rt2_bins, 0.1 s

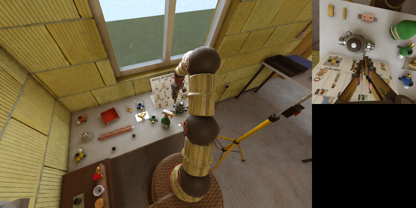R 607 -253 159, 0 0 -100, -20 98 0, 4. Base. Camera 49 160 941, 57 -23 -79, -38 -93 0

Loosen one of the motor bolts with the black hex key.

0 128 129 128 128 127 143 255 128 128 128
